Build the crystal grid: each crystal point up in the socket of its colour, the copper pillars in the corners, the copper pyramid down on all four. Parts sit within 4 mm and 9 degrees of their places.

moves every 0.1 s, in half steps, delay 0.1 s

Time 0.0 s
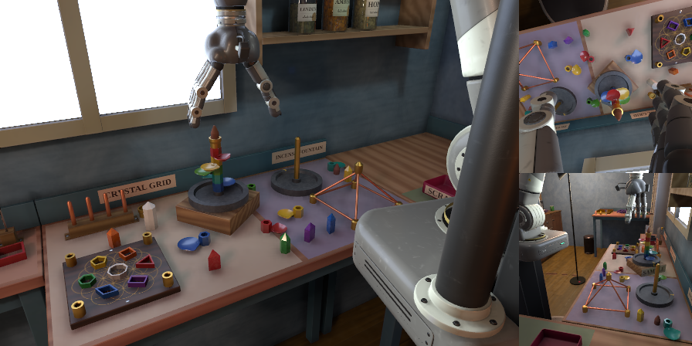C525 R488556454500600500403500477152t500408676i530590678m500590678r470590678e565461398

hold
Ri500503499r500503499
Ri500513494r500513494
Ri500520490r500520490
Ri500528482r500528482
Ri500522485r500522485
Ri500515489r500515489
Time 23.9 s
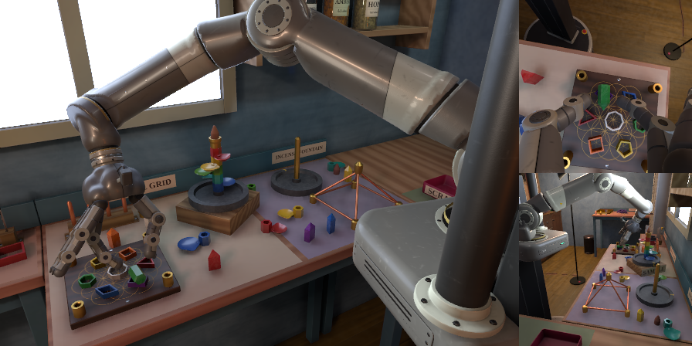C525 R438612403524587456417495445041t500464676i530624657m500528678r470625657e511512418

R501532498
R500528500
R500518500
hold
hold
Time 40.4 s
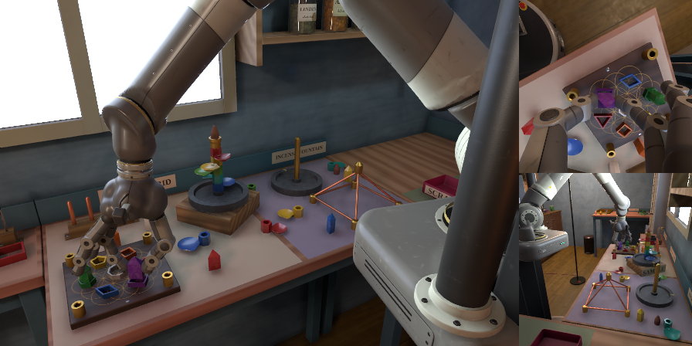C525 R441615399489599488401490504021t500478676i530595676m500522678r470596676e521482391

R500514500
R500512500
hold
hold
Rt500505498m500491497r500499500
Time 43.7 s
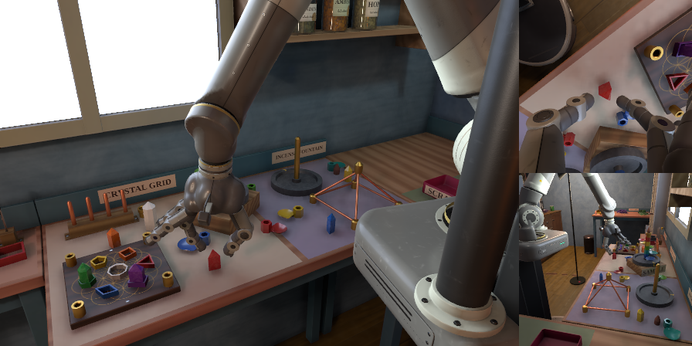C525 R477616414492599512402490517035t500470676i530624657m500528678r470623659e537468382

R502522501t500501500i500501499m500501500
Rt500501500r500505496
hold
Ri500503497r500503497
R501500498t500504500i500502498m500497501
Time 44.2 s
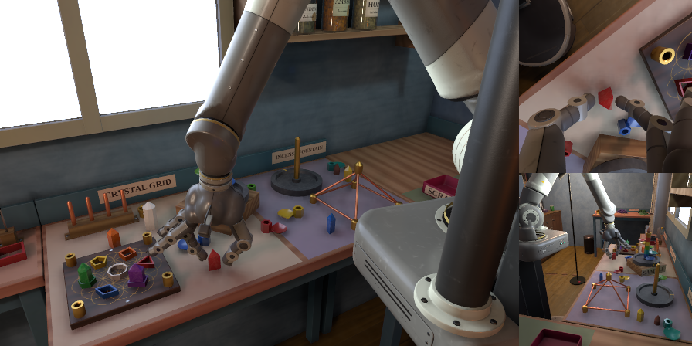C525 R477621414492599512402490517032t500471676i530622659m500526677r470624658e533471383

R501502498t500505500
R500502500502500501500t500505500m500496500
R500502500t500505500m500495500
Rt500505500m500494500
Rt500505500
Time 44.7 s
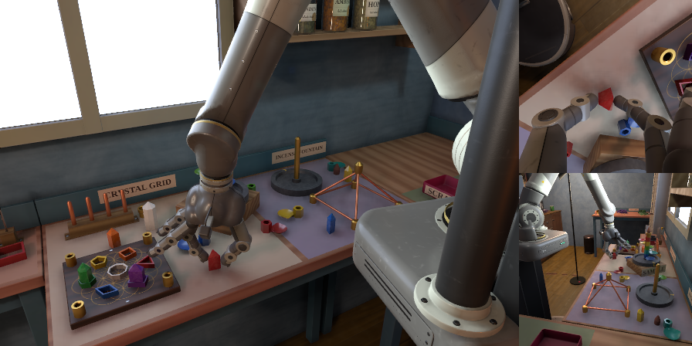C525 R477621414492599513402490517023t500476676i530622660m500523678r470625657e533471383

Rt500501500m500499500
Rt500503499i500502498m500494498r500498502
Rt500505498i500498501m500490496r500493506
Rt500507497i500494505m500487495
Ri500492506r500492506
R500494500t500508497i500494505m500488496r500492506
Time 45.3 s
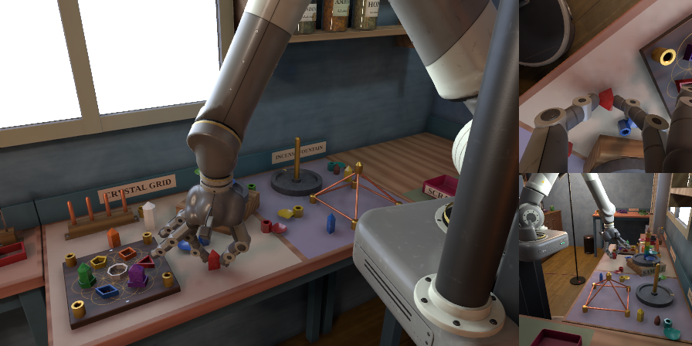C525 R477622414492599513402490517018t500479676i530617664m500520678r470620661e533471383

R500488500i500495503r500492506
R497472500500502500500i500498501r500492505
R490456499500506500500i500498501r500492505
R470442498500514500500i500494503r500492505
R447438497500520500500r500492505
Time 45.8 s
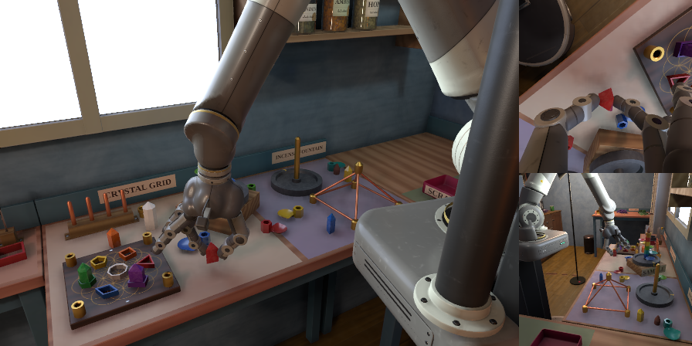C525 R476616414492599513402489519018t500479676i530609670m500520678r470608669e536468382

R426446498500522500500i500494503r500492505
R413462497500524500500i500494503r500493503e463522482
R406482499500526500500i500494503r500496502e445534485
R406498496500524500500e435542490
R420520498500520500500i500495502r500497501e437546494
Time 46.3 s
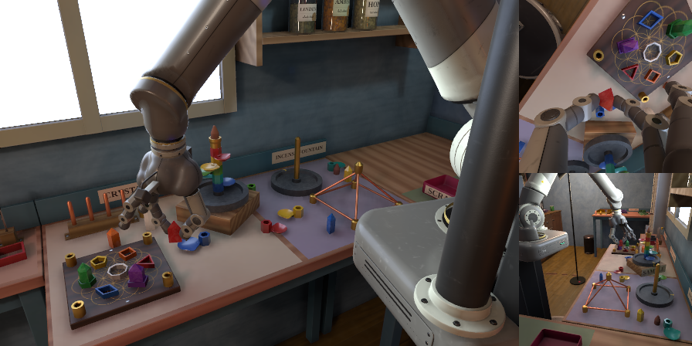C525 R456604413495599514409489539018t500479676i530599674m500520678r470597675e530472377

R442536498499516502500
R466540500500512503500
R486532501500506503500
R497518500500502503500
hold
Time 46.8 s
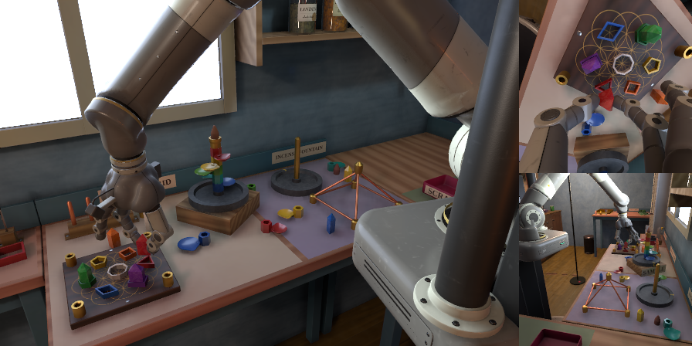C525 R442612413497599514415490552018t500479676i530595676m500520678r470594676e517482377

hold
hold
R500508500500498497500
R500518500
R500522500
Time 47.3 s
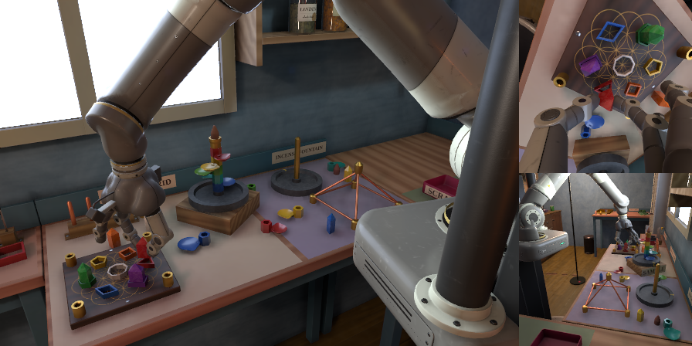C525 R442614413497599514415490551018t500479676i530595676m500520678r470594676e517483377

R501520498
R503516500
R502512501
R500506500
hold
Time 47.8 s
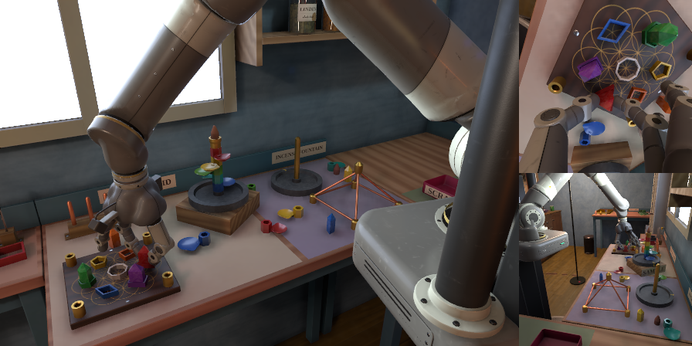C525 R442618413497599514415490551017t500479676i530595676m500520678r470594676e514485377

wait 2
Rt500504499m500494498
Rt500499500m500499500
R500498500t500498500m500501500
Rt500497500m500503500
Rt500496500m500504500
Rt500494500i500509496m500506500r500509496
Ri500517491r500517491
Ri500517491m500503500r500517491
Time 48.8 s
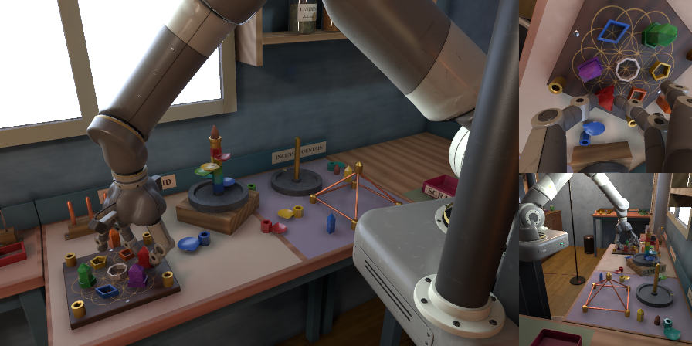C525 R442618413497599514415490551027t500474676i530596676m500524678r470596676e514485377

R502498501i500516489r500516490
R502484501i500514490r500515489
R504470501500498500500i500511491r500512491
R520464507500494500500i500508494r500508493
R541468514500492500500
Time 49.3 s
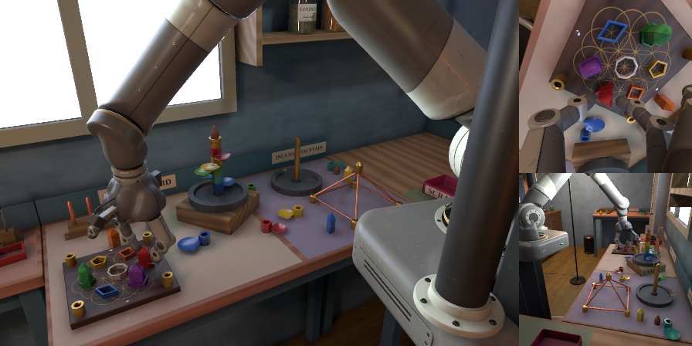C525 R442615413497599514414490551033t500471676i530621661m500527678r470621660e516483377

R567478523497488500500i500502498r500503498
R586488528497484500500r500504496
R596492532497482500500r500503497
R598494533497480500500r500501499
R598496533497478500500
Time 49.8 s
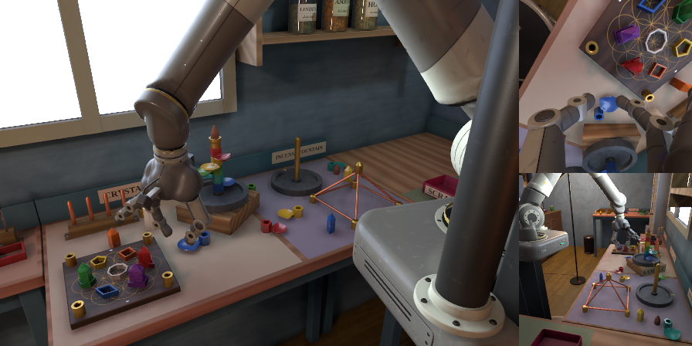C525 R461609419495599512409490539033t500471676i530624657m500527678r470625657e530472382

R598498533497478500500
R598498533496478499500
R598496533496478499500
R596496535497478500500
R598496533497476500500
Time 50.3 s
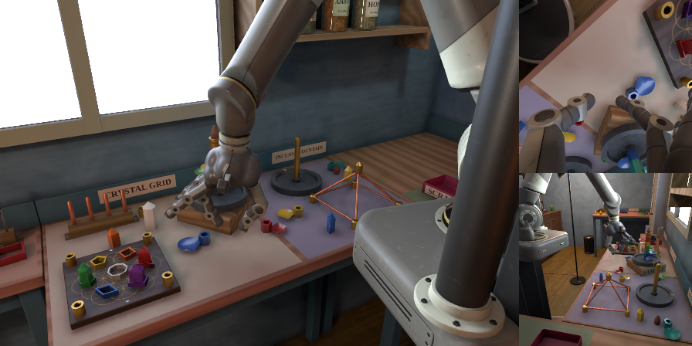C525 R488608428491599508402490519033t500471676i530624657m500527678r470625657e548464389

R598498533496476499500
R595498533496478499500
R595496533496478499500
R598496533497478497500
R598498533497478497500
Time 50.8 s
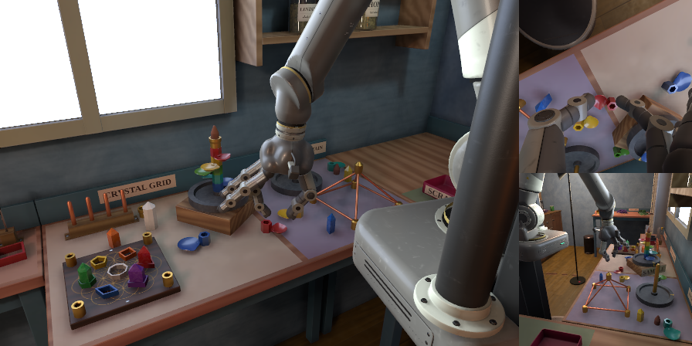C525 R514607437489599503401489497033t500471676i530624657m500527678r470625657e564460392

R595498533496480499500
R591502532498482499500
R582508527498484499500
R557518519498490499500e502504520
R534524513500494497500
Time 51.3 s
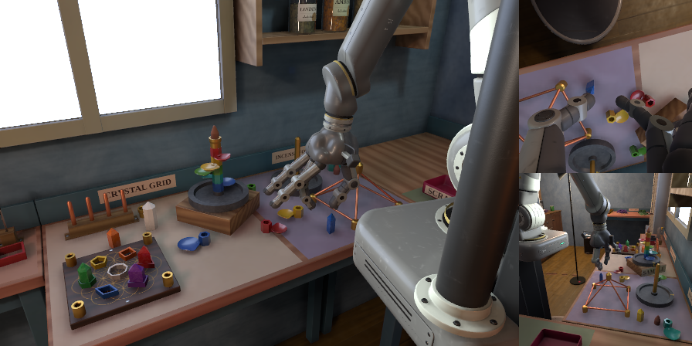C525 R540608445489599498403489480033t500471676i530624657m500527678r470625657e573459394

R513516506
hold
hold
R500500500500500500500
hold
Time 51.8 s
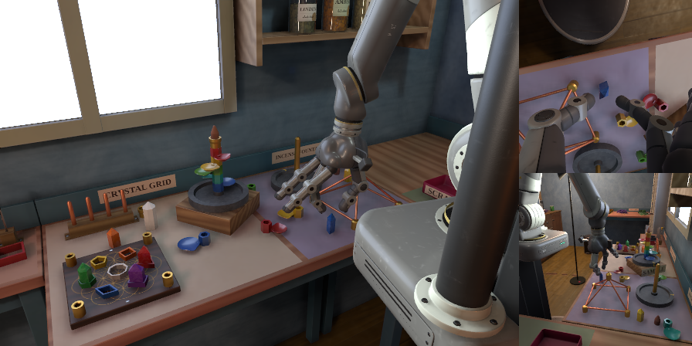C525 R544611446490599498403490477033t500471676i530624657m500527678r470625657e572460397

hold
R498516499m500499500
R498532499t500503499i500499501m500494498r500498501
R500540500t500502500i500501500m500497500r500501500
R500538500t500503499i500499501m500496499r500499501
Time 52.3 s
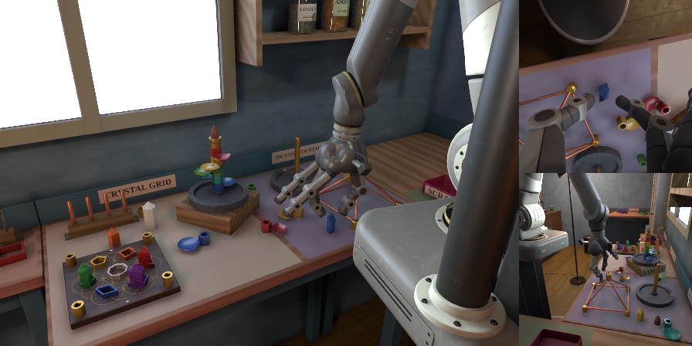C525 R544615446490599498403490477032t500471676i530624657m500526678r470624657e571461401

R500522500t500501501i500501500m500501501r500502499
R500506500t500501500
hold
hold
R500502500t500504500m500496500
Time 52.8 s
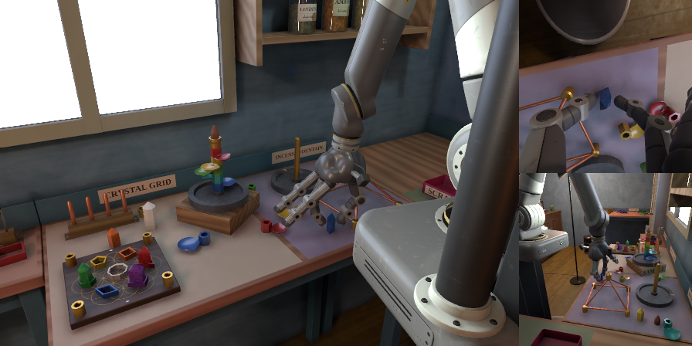C525 R544620446490599498403490477028t500473676i530624657m500524678r470625656e569463406

R500504500500498500500t500505500m500495500
R500504500m500495500
Rt500505500m500495500
Rt500505500m500495500
Rm500495500
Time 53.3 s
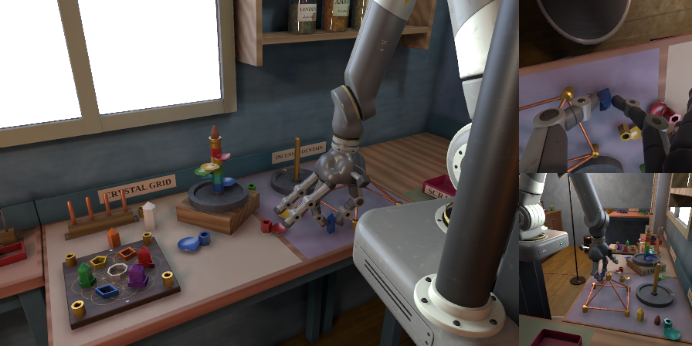C525 R544621446490599498403490476018t500478676i530625657m500519678r470625657e569464407

Rt500499500m500499499
Rt500502499i500498502m500495498r500499501
Rt500505498i500494505m500490496r500495504
Rt500508497i500493506m500488495r500491508
R500494500i500492506m500489496
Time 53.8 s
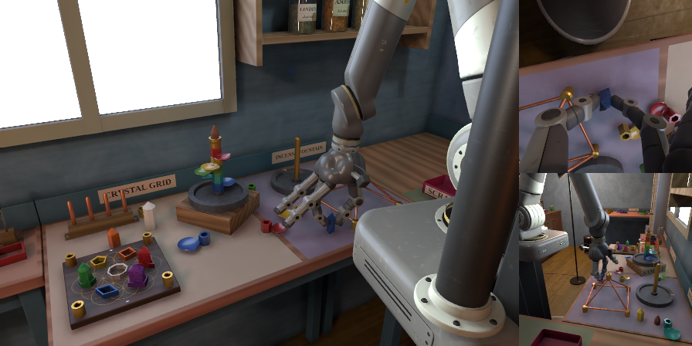C525 R544620446490599498403490476013t500480676i530623658m500516678r470624658e569464407

R500488500t500508497i500492506r500492506
R494474495500504500500i500492506r500491507
R482460490500508500500i500492505r500493505
R456460478500514500500i500492505r500497502
R429468466500520500500i500492505
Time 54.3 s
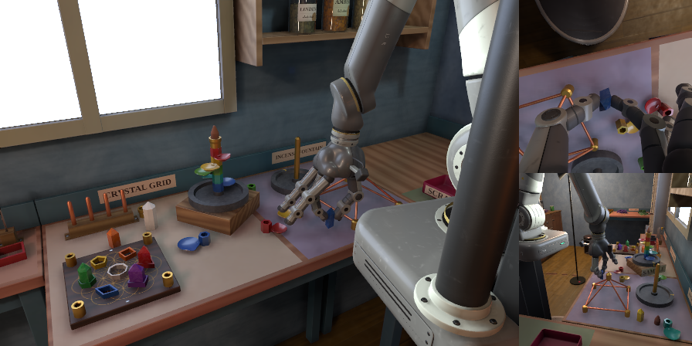C525 R542615445490599498403490479012t500480675i530611667m500516678r470609670e570461401

R411480459500524500500i500492505
R404488455500528500500i500492505
R403488454499530502500i500492504
R404486453499532502500
R404484453499534502500
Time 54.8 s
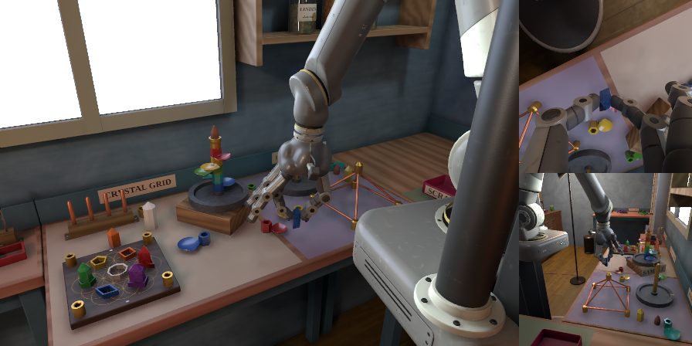C525 R519609435490600501401490502012t500480675i530600674m500516678r470605672e564460392

R404484453499534502500i500497501
R403484454499536502500
R403482454500536500500
R404482455502536501500
R405482454500536503500
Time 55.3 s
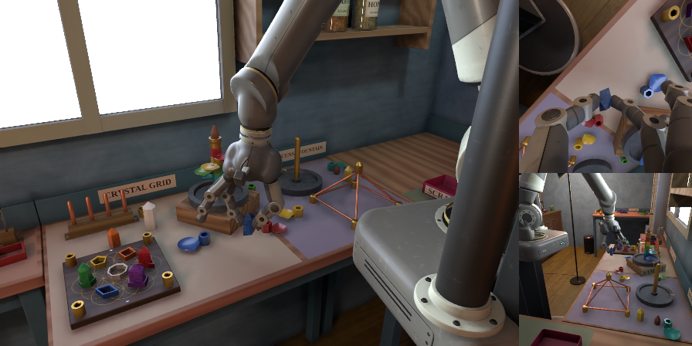C525 R492605422491600504407490535012t500480675i530595676m500516678r470605672e553461386

R405482454499536502500e452516470
R403484454499536502500
R402488451500536503500
R404490453502534501500
R403494454500532500500
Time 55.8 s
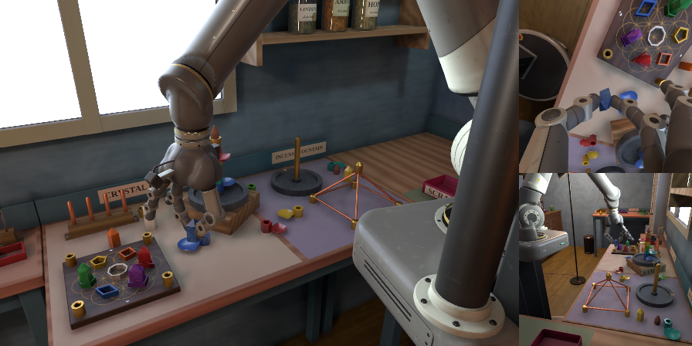C525 R468601411492599506422490562012t500480675i530595676m500516678r470605672e540466378

R403500454499532502500
R403510454500530503500
R407518455502528501500
R416530460502524501500
R429542466500520503500
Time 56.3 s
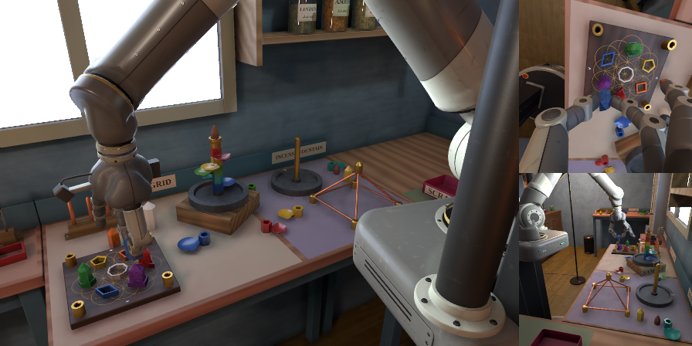C525 R441601398495599509445490583012t500480675i530595676m500516678r470605672e521478371

R456542478500516503500
R481536492500510503500
R496520499
R502506501499500502500
R502498501
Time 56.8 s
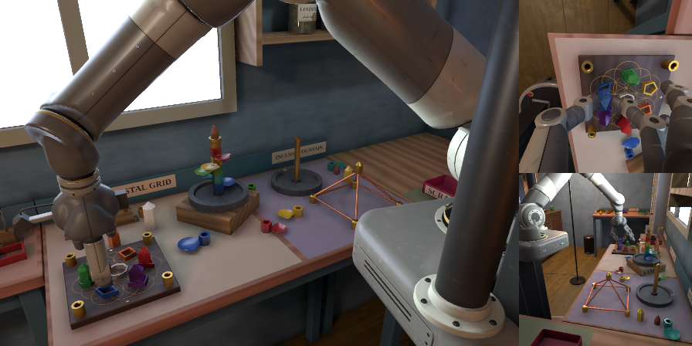C525 R428611392496599510458489590012t500480675i530595676m500516678r470605672e511488367

hold
hold
hold
R499508502497500497500
R497518503497500495500
R497522503
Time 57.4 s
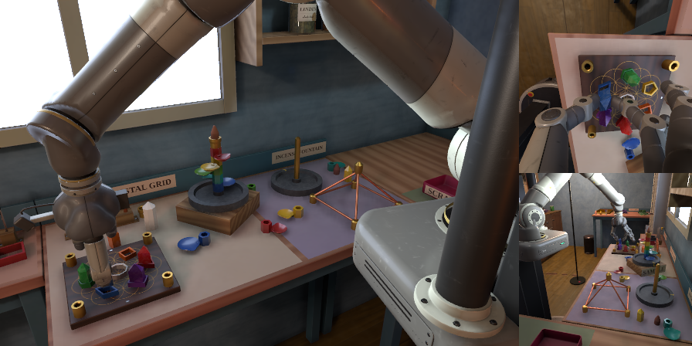C525 R428612392496600509458490590012t500480675i530595676m500516678r470605672e511489368

R500520500
R501514498
R500512500
R500508500498500499500
hold
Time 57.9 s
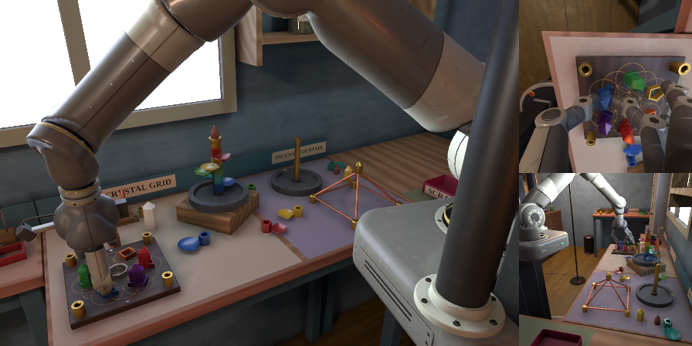C525 R427617392498600508458492590012t500480675i530595676m500516678r470605672e508492369

hold
hold
Rt500504499m500495499r500501499
R500500500t500499500m500499500r500501500
Rt500498500m500501500
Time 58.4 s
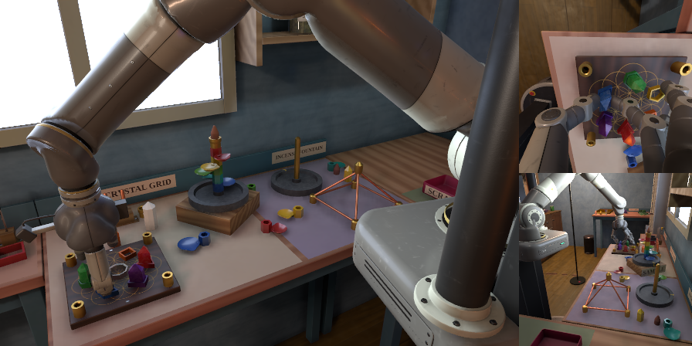C525 R427617392498600508458493590012t500480675i530595676m500516678r470605672e508492369

R500500500t500497500m500503500r500502499
Rt500496500m500504500
Rt500495500i500509496m500506500r500506496
Rt500497500i500519490r500511492
Rt500498500i500520489r500513490
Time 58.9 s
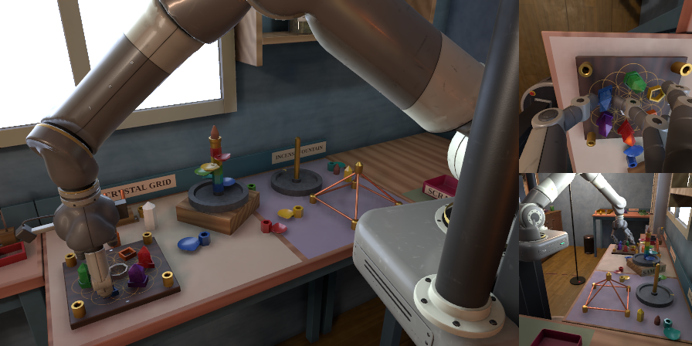C525 R427617392499600508458493590023t500475676i530599674m500521678r470608670e508492369

R502496501t500497500i500517489m500503500r500513490
R502480501i500512490r500509492
R500462506i500509492m500502500r500506495
R502448525r500503497
R505440549502502501500i500504497r500502498
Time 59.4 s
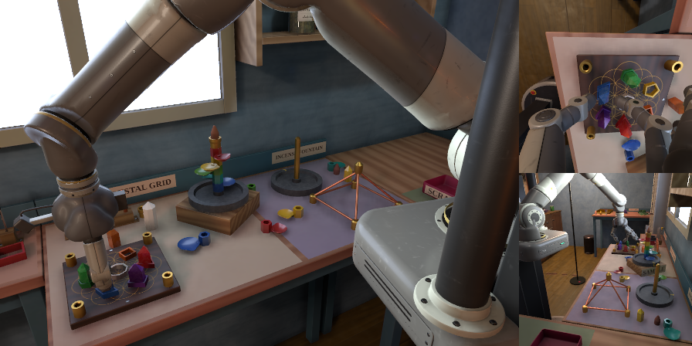C525 R427612393498600508458492590029t500472676i530621659m500525678r470624658e509490369

R509444573502504501500i500502498
R509454589500504500500
R508468599500504500500
R510476603502506501500
R511482604502506501500i500501500e500506537
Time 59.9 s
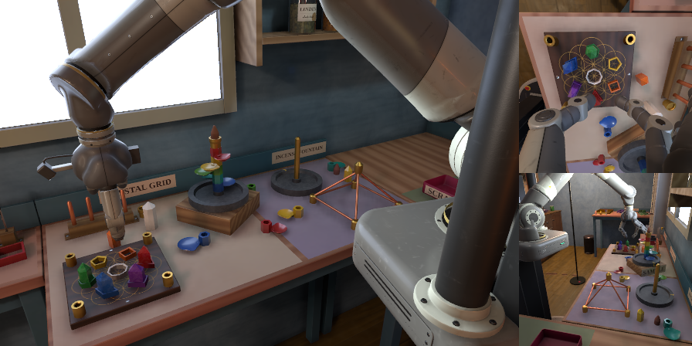C525 R430599416498600508461491592030t500472676i530624657m500525678r470624657e514486378

R509488604502504501500
R510498603502504501500
R511506604502504501500
R509518597502504501500
R508532583502504501500
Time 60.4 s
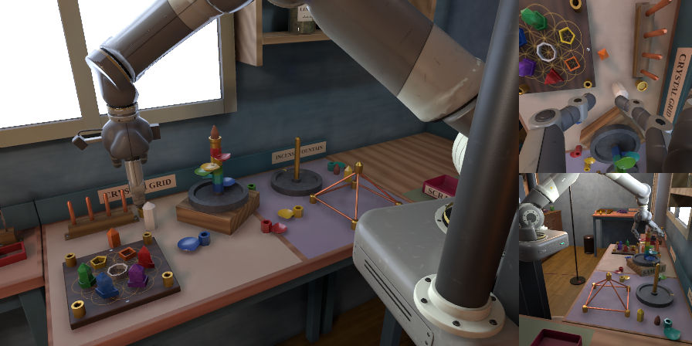C525 R433598444497599510465490593030t500472676i530625657m500525678r470624657e513489390

R504538554
R502534528502502501500
R502520510
hold
hold
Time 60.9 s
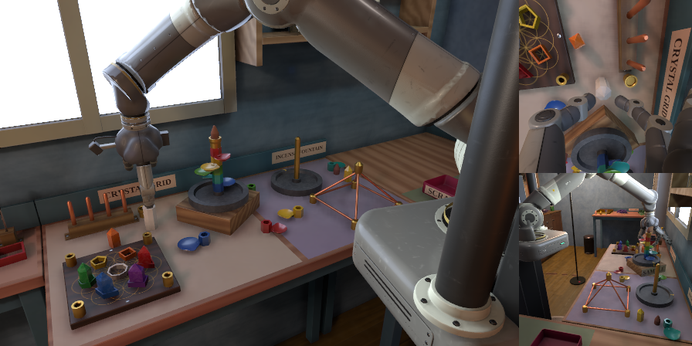C525 R434606455497599510467489594030t500472676i530625657m500525678r470624657e510496398

hold
R498514499500498500500t500496500m500504500
R498532499500496500500t500495500m500506500
R500540500m500505500
R500536500
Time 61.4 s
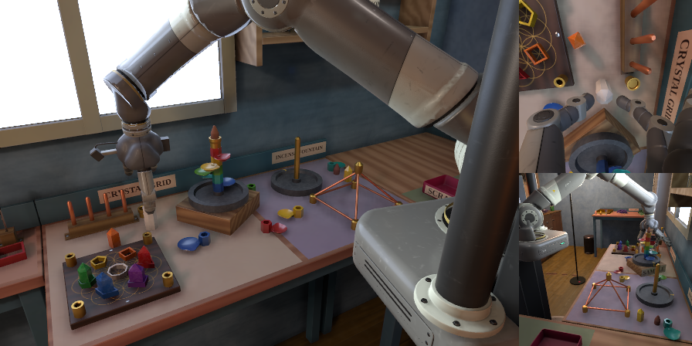C525 R434611455497599510465489593037t500469676i530625657m500529678r470624657e510497398

R500522500
hold
hold
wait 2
Rt500504500m500495500
R502502501t500505500
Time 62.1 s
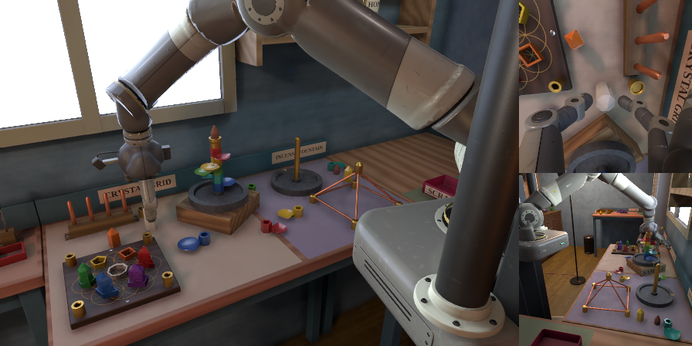C525 R434615455497599510465489593040t500467676i530625657m500531678r470624657e508499399

Rm500494500
R500502500t500505500m500494500
Rt500504500m500494500
Rt500504500m500494500
Rt500501500m500497499
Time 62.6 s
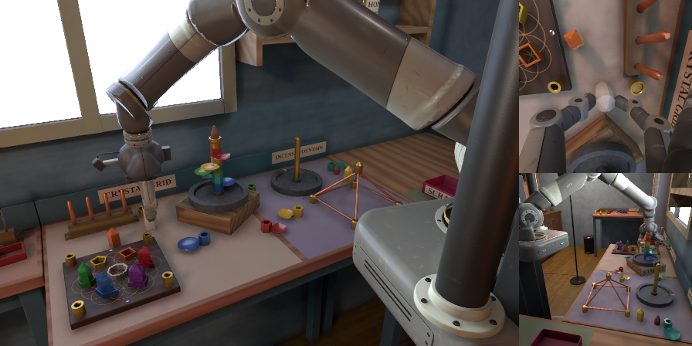C525 R434615455497599510465489593027t500473676i530625657m500523679r470624657e508500399

Rt500504499i500498501m500493497r500497503
Rt500507498i500494505m500489496r500493506
Ri500490508m500488496r500493506
R500494500t500509497i500492506m500488496r500492506
R500486500i500494504r500492506
R500472497499502502500i500498502r500492506
